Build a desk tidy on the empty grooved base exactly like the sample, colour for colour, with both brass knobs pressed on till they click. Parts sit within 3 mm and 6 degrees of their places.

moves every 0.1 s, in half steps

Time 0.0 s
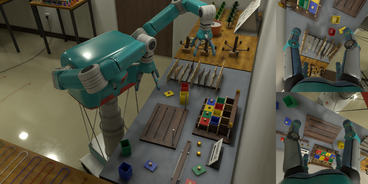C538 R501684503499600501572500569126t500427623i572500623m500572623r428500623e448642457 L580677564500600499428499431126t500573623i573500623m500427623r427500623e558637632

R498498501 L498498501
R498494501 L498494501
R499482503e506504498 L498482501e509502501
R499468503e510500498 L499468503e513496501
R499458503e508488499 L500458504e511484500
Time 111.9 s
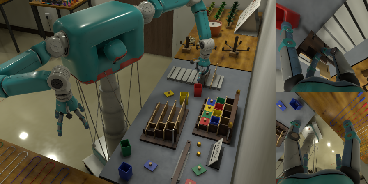C538 R424677434500600500409500543126t500427623i572500623m500572623r428500623e353634440 L592738594496600502409496541000t500505622i588500615m500494623r413500616e573626630

L497460497501498501500i494500504
L493446493500494500500i494500503
L487436479500490500500
L477432459500482500500i494500503
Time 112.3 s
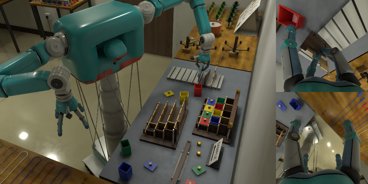C538 R424677434500600500409500543126t500427623i572500623m500572623r428500623e353634440 L590728592496600501407496537000t500505622i581500619m500494623r415500617e570620634

L465434440501472499500i495500503
L453446424501462499500
L445456409500456497500
L443464403500452497500
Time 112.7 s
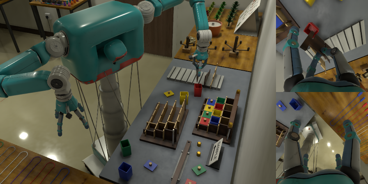C538 R424677434500600500409500543126t500427623i572500623m500572623r428500623e353634440 L582717578496600501401496516000t500505622i577500622m500494623r415500617e571618632

L442468402500452497500e530510438
L439470402501450499500e532510425
L440470400501450499500
L439470402501452499500
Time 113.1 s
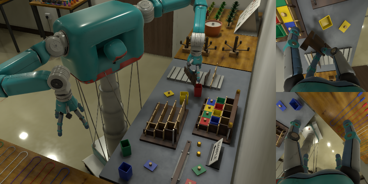C538 R424677434500600500409500543126t500427623i572500623m500572623r428500623e353633440 L568710554498600501403498475000t500505622i576500622m500494623r415500617e578621616

L440470400500450497500
L440476400499450499500e513512394
L439484399500450500500
L437494400501450499500
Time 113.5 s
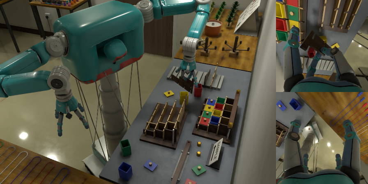C538 R424677434500600500409500542126t500427623i572500623m500572623r428500623e353633440 L555705532498600501419499442000t500505622i576500622m500494623r415500617e581624593

L437502400501450499500
L438508398501450499500
L439514402501450499500
R499498501 L445516412500456500500
